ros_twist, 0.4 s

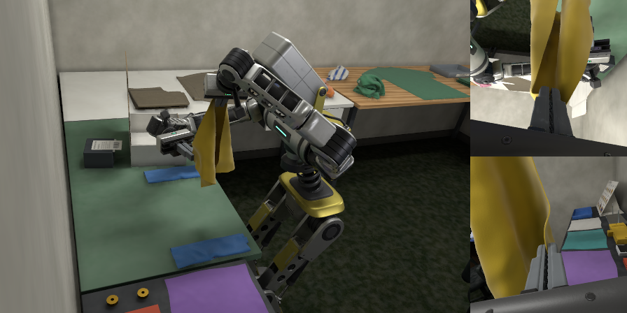R 451 66 288, -29 96 -2, 96 29 0, 2. L 398 111 479, -14 -68 -72, 98 -20 0, 2. Base. Camera 791 1038 895, -38 -78 -50, -92 38 11

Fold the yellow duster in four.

right_twist: {linear: {x: 0.004, y: -0.107, z: 0.004}, angular: {x: -0.56, y: -0.12, z: -0.18}}
right_gripper: {position: 0.003}
left_twist: {linear: {x: 0.041, y: 0.024, z: -0.094}, angular: {x: 0.15, y: -0.03, z: 0.10}}
left_gripper: {position: 0.003}
cmd_vel: {linear: {x: 0.000, y: 0.000}, angular: {z: 0.000}}
